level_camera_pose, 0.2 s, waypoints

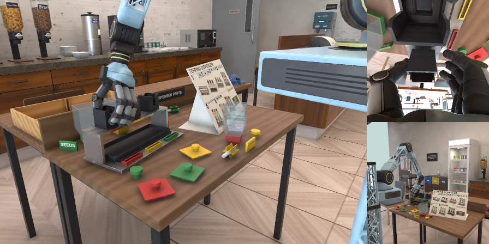R -243 263 819, -19 93 -32, 85 -1 -52, 82, tips 0 -52 176, 30 44 178, 0 53 179, -30 44 178. Base. Camera 409, 0 33 95, 100 1 0
R439566455481593468585499448082t500500500i500500500m500500500r500500500 B500500500

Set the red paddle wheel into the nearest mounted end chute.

R440566455481593468585499447067t500499500m500499500
